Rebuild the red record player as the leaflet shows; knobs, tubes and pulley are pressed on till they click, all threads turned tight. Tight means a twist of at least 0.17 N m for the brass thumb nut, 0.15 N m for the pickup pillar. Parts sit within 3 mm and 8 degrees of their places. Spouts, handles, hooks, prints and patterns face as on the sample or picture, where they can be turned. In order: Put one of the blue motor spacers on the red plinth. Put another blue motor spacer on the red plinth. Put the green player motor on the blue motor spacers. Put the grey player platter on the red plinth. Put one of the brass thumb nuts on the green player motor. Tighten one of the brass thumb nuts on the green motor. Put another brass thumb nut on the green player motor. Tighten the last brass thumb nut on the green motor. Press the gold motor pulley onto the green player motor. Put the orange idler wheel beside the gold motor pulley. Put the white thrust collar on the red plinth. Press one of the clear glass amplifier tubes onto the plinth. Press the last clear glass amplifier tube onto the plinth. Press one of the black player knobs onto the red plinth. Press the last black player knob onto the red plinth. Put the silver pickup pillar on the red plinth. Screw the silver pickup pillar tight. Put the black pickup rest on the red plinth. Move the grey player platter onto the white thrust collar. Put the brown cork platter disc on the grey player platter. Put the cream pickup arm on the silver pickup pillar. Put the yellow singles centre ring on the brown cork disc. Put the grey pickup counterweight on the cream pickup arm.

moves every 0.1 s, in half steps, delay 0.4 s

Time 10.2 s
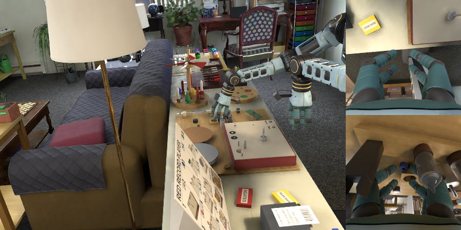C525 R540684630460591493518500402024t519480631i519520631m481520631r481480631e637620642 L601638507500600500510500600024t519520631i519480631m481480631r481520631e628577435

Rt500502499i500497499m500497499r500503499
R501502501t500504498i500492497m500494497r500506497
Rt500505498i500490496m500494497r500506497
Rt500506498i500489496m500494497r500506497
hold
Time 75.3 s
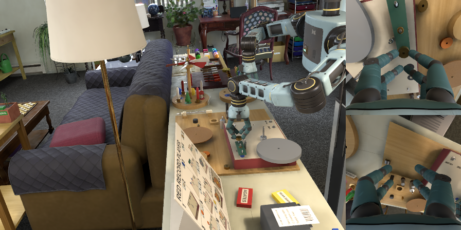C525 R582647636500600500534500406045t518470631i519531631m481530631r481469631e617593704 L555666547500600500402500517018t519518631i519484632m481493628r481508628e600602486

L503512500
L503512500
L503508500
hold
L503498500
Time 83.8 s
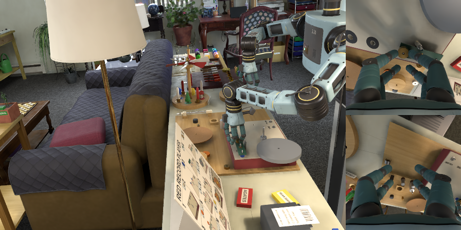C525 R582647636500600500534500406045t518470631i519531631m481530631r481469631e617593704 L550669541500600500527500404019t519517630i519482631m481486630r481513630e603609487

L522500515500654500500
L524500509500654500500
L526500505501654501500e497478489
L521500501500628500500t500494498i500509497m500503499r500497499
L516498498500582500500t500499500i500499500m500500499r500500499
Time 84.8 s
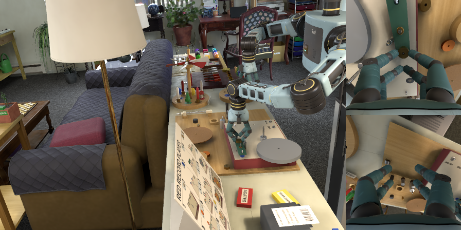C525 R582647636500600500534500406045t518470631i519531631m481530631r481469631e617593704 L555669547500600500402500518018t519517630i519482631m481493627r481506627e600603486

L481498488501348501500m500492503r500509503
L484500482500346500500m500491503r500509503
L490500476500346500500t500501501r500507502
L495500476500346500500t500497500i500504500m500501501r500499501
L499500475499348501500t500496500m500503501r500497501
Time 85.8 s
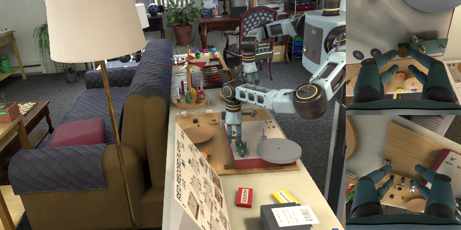C525 R582647636500600500534500406045t518470631i519531631m481530631r481469631e617593704 L549669543500600500488500401024t519520631i519480631m481482631r481519631e603608487

L503500523500642500500
L509500522500650500500t500489497i500519493m500508497r500492497
L513498521500652500500
L519498518501654501500
L523500514500654500500
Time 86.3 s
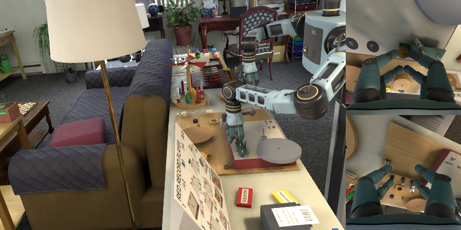C525 R582647636500600500534500406045t518470631i519531631m481530631r481469631e617593704 L549669542500600500505500400018t518517630i519483630m481494627r481507627e602608487

L524500509500654500500
L524500504500652500500i499517493m500506497r500494497
L523500500500628500500t500490496i499516493m500505497r500495497
L516500498501582499500t500491497i499515494m500505498r500495498
Li499515494m500504498r500496498
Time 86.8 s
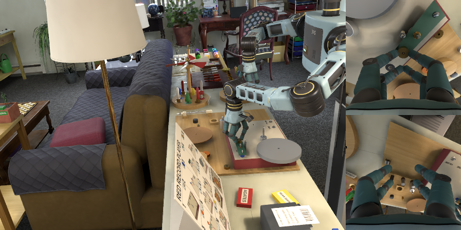C525 R582647636500600500534500406045t518470631i519531631m481530631r481469631e617593704 L551669547500600500415500447017t518517630i519483631m481494627r481506627e600605488

Li499515494m500505498
hold
hold
L501496499t500493498i499511496m500503499
L501496499500492500500t500498500i500504499m500501500r500499500
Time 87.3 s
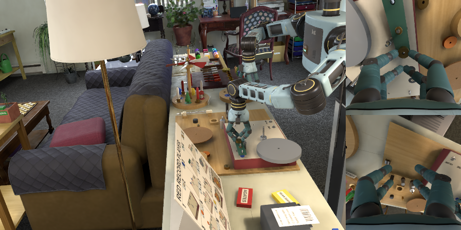C525 R582647636500600500534500406045t518470631i519531631m481530631r481469631e617593704 L555669547500600500402500522017t518517630i519483631m481494627r481506627e600603486

L493494499500452500500t500501500i500499500m500499500r500501500
L487496499499406501500t500503500i500497500m500497500r500503500
L482498496499370501500t500504500i500496500m500496500r500504500
L479500493499354501500t500503500e499510510
L480500489501348501500t500501500i500499500m500493501r500507501
L484500485500348500500m500491502r500509502
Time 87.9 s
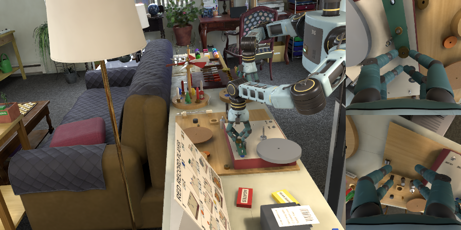C525 R582647636500600500534500406045t518470631i519531631m481530631r481469631e617593704 L555669547501600501401501517020t518518631i519482631m481493628r481507628e600603486

L487498479500346500500m500491502r500509502
L491498478500348500500t500496500i500505500m500499502r500501502
L497500475500346500500r500499502
L501500476500356500500t500496500i500505500
L504502482499394501500t500499500i500503499m500501500r500499500
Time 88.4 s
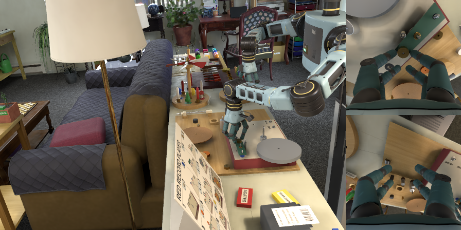C525 R582647636500600500534500406045t518470631i519531631m481530631r481469631e617593704 L550669546500600500431500428026t518521631i519479631m481486629r481514629e600606488

L503504491499448501500t500495498i500511496m500508497r500492497
L501504504500526500500t500490496i500518492m500515493r500485493
L500502514500588500500t500489496i500519492m500515493r500485493
L502502521500630500500t500488496i500520492m500512495r500488495
L506500523500646500500m500507497r500492497
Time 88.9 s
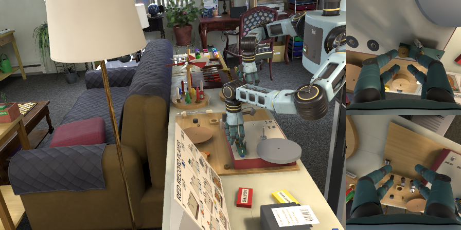C525 R582647636500600500534500406045t518470631i519531631m481530631r481469631e617593704 L549669542500600500518500402020t518518631i519481631m481484631r481517631e603609487

L510500521500652500500
L515500520500654500500m500507497
L520500517501654501500
L523500511501654501500t500489496i500518493m500506497r500494497
L524500507500652500500t500490496
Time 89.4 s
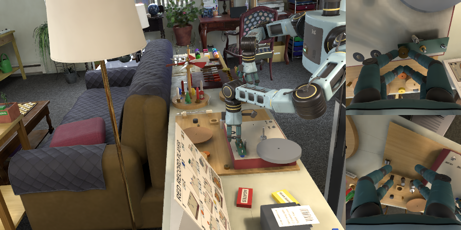C525 R582647636500600500534500406045t518470631i519531631m481530631r481469631e617593704 L549669544500600500474500403017t518516630i519484630m481494627r481506627e602608488

L524500501500644500500t500492497i500513495m500504498r500496498
L520498500500606500500t500497499i500505498m500501499r500499499
L510496498501552499500t500501500i500499500m500499500r500501500
L497496500501476499500t500503500i500497500m500497500r500503500e494496503
L487496499500412500500t500504500i500496500m500496500r500504500
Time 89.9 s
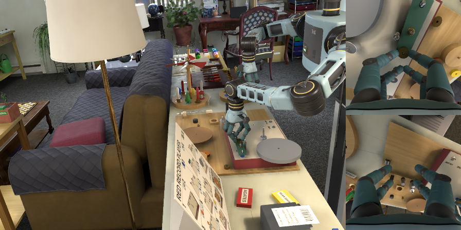C525 R582647636500600500534500406045t518470631i519531631m481530631r481469631e617593704 L552669547500600501406500467017t518516630i519483630m481494627r481506627e600605487

L480498498500370500500r500503500
L479498493500352500500t500501500
L481500488500348500500m500493502r500507502
L484498485500348500500m500491503r500509503
L488500480500348500500t500500501m500491503r500509503
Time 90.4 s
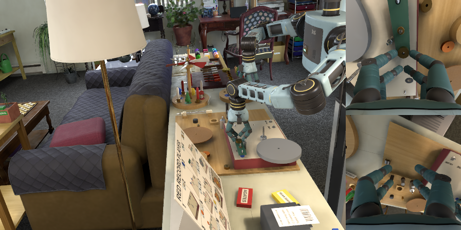C525 R582647636500600500534500406045t518470631i519531631m481530631r481469631e617593704 L554669547500600501400500503023t518520630i519480631m481491627r481509627e600603487

L491498478499348501500t500497501i500504501m500499503r500501503
L497500475499346501500t500496500r500498501
L501500476500354500500t500495500i500504500m500503501
L504502482500394500500t500497499i500503499m500502499r500497499
L503504491500448500500t500494498i500511496m500509497r500491497
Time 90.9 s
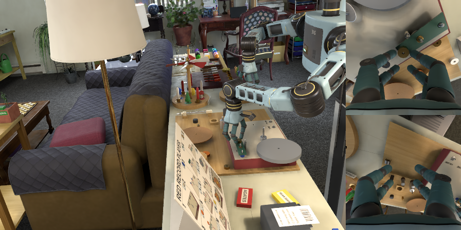C525 R582647636500600500534500406045t518470631i519531631m481530631r481469631e617593704 L550669545500600501447501415026t518521631i519479631m481483629r481518630e601606488

L501504504500526500500t500489496i500518493m500515494r500484494
L500502514500588500500t500488496i500520492m500516493r500484493
L502502521500630500500i500520492r500488494
L506500523500646500500i500517493m500507497r500493497e482480507
L512500522500652500500t500491497i500515494m500505498r500495498e485478505
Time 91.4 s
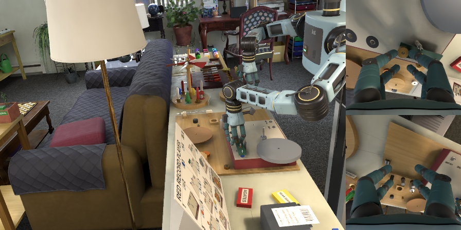C525 R582647636500600500534500406045t518470631i519531631m481530631r481469631e617593704 L549669541500600500531500405020t518517631i519481631m481486630r481514630e604609487

L516500521501654501500i500514495m500503499r500497499
L520500517501654501500t500492498i500513496r500498499
L523500511500652500500i500512496m500502499
L524500507500652500500t500493498i500511497m500501500r500499500
L526502502500644500500i500510497r500499500
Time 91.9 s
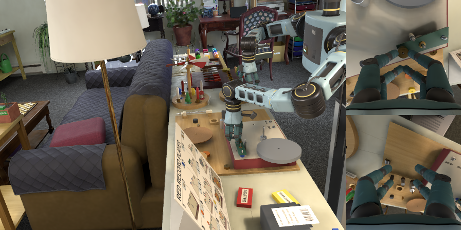C525 R582647636500600500534500406045t518470631i519531631m481530631r481469631e617593704 L550669545500600500454500411017t518516630i519483631m481494628r481506627e601607488

L520502500500606500500t500494498i500509497m500499500r500501500
Lt500495499i500508498m500498501r500501501
Lt500496499i500507498r500502501
L503500497501506499500m500498501r500502501
Li500506499r500502501
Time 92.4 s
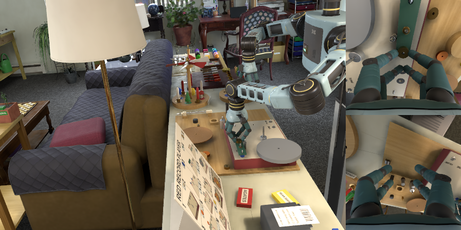C525 R582647636500600500534500406045t518470631i519531631m481530631r481469631e617593704 L554669547500600500400500497018t518516631i519482631m481493628r481507628e600603487

L501500499t500496499i500505499m500498501r500502501
Lm500498501r500502501
Lt500498499i500503499m500499500r500501500
L501498499t499500500i500500499m500501500r500499500
L499496499500472500500t500502500i500498500m500499500r500501500
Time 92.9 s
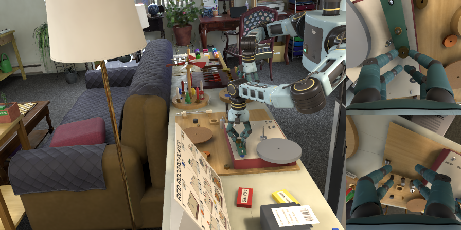C525 R582647636500600500534500406045t518470631i519531631m481530631r481469631e617593704 L555669547500600500403500524019t519517631i519482631m481491629r481509629e600602486

L490496499500428500500t500504500i500496500m500496500r500504500
L483498498500384500500t500505500i500495500m500495500r500505500
L479500496499360501500i500497500
L480500492499350501500t500501500i500499500m500494500r500506500
L481498488499348501500i500501500m500494501r500506501
L484498482500346500500m500494501r500506501
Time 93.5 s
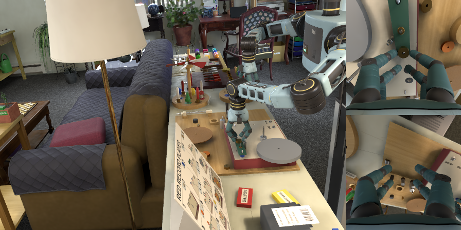C525 R582647636500600500534500406045t518470631i519531631m481530631r481469631e617593704 L554669547501600501400501503025t518520631i519479631m481488630r481512630e600603486

L490500479500346500500e508510497
L495500476500348500500t500495500i500505500m500503501r500497501
L499500475499348501500i500505500
L502500477499374501500t500495500i500505500
L503502486499418501500t500497499i500505499m500504499r500496499
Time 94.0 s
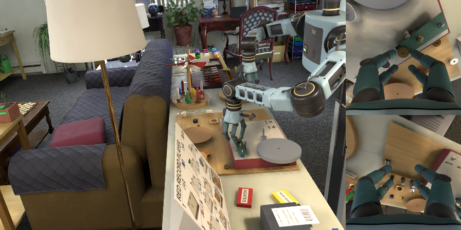C525 R582647636500600500534500406045t518470631i519531631m481530631r481469631e617593704 L550669545500600500448500415028t518522631i519478631m481480630r481520630e601606488

L501504499500486500500t500493497i500513495m500510496r500490496
L500504511500558500500t500489495i500519492m500517492r500484492
L502502518500612500500m500514494r500487494
L503500523501642501500r500491496
L509500522500650500500
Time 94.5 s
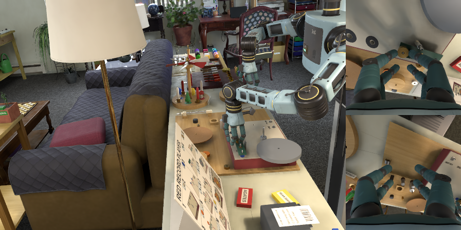C525 R582647636500600500534500406045t518470631i519531631m481530631r481469631e617593704 L549669541500600500528500404020t518518631i519481632m481484631r481516631e603608487

L513500521500652500500
L519500518500652500500
L523500514500654500500
L524500509501654499500
L527498504500654500500
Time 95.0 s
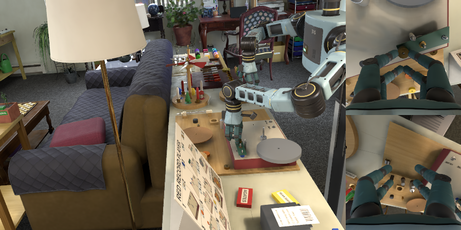C525 R582647636500600500534500406045t518470631i519531631m481530631r481469631e617593704 L549669544499600500464500407017t518517630i519483630m481494627r481506627e601607488

L523498500500628500500t500495499i500509497m500503499r500497499
L516496498500582500500t500501500i500501500m500501500r500501500
L504494499500512500500t500502500i500498500m500498500r500502500
L492496500500440500500t500503500i500496500m500496500r500503500
L483496498500388500500e496508510
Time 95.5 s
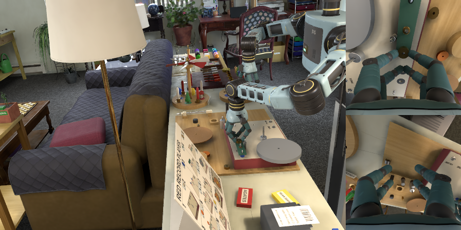C525 R582647636500600500534500406045t518470631i519531631m481530631r481469631e617593704 L554669547500600500400500498017t518517630i519483630m481494627r481506627e600604487

L479498496500360500500i500499500m500496501r500504501e496510510
L479498491500350500500i500499500m500492502r500508502
L481500488501348501500m500491503r500510503
L484500482501346501500t500501500i500499500m500491502
L490500479500346500500t500501501m500494502r500506502
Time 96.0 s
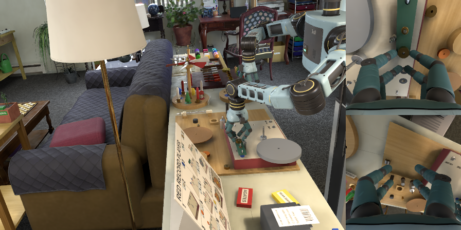C525 R582647636500600500534500406045t518470631i519531631m481530631r481469631e617593704 L553669547500600500401500484025t518520630i519480631m481490627r481509627e600604487

L494498475500346500500t500496500i500504500m500502501r500498501
L499498475500348500500t500496500m500503501r500497501
L502500477500374500500t500495500i500504500m500504500
L503504486500418500500t500499499i500503499r500498499
L503504497500486500500t500494498i500510497m500509497r500491497
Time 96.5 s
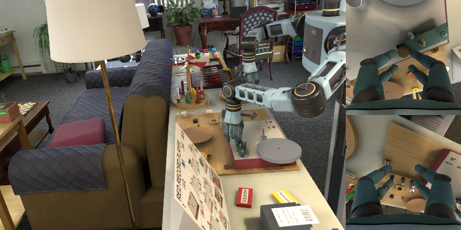C525 R582647636500600500534500406045t518470631i519531631m481530631r481469631e617593704 L550669545500600501457500410026t518521631i519479631m481481630r481519630e601606488

L502504510500558500500t500490496i500517493m500516493r500484493
L502502518499612501500t500489496i500519493m500516493r500484493
L503502523500642500500t500488496i500519493m500512495r500488495
L509500522500650500500
L513500521500652500500
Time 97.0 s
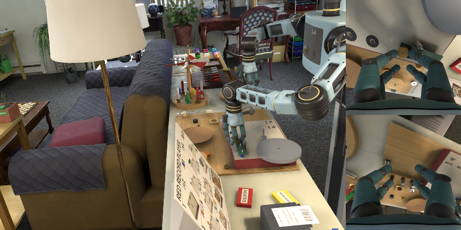C525 R582647636500600500534500406045t518470631i519531631m481530631r481469631e617593704 L549669541500600500528500404018t518517630i519482631m481488630r481512629e603609487

L519500518501654501500m500508496r500492496
L523500514501654501500t500489496i500518493m500507497r500493497e491478497
L524502509500654500500t500490496i500517493m500506497r500494497
L526502505500652500500t500490497i500516494m500505498r500495498
L523502500500626500500i500515494
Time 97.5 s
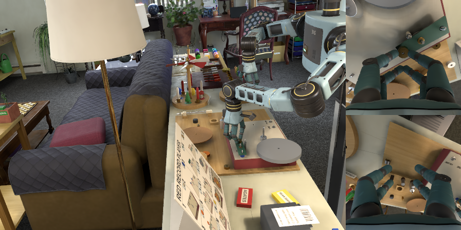C525 R582647636500600500534500406045t518470631i519531631m481530631r481469631e617593704 L550669546500600500437500423017t518516630i519483630m481494627r481506627e601607488

L516500498500582500500t500491497
Li500515495m500504498r500496498
Li500514495
Lt500491497i500513495m500503498r500497498
hold
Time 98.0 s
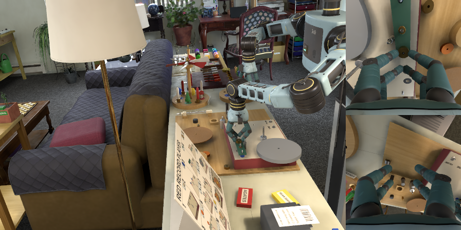C525 R582647636500600500534500406045t518470631i519531631m481530631r481469631e617593704 L555669547500600500401500513017t518517630i519483630m481494628r481506628e600603487

Lt500494498i500510497m500502499r500498499
L501498499t500498499i500503499m500501500r500499500
L500496497501492501500t500501500i500499500m500499500r500501500
L493496499501452501500t500503500i500497500m500497500r500503500
L486498497501406501500t500504500i500496500m500496500r500504500
L480498498500368500500
L479500493500352500500t500501500
